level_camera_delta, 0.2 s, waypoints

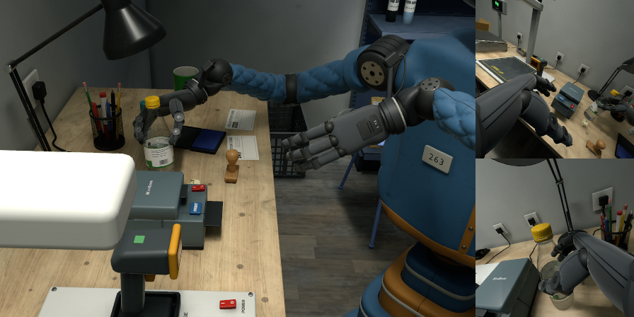R -169 549 948, -14 57 -81, -99 0 17, 56, tips 22 8 124, 27 80 125, 6 81 124, -15 74 120. L 141 442 776, -61 58 54, 66 -1 75, 94, tips 17 9 123, 29 -101 125, 6 -102 125, -17 -101 121. Camera 673, 1 53 85, 100 -2 0

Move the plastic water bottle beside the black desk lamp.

R504503494501500498501t499500500i500501500m500503500r500503500 L500499500500500500501t500500500i500500500m500500500r500500500
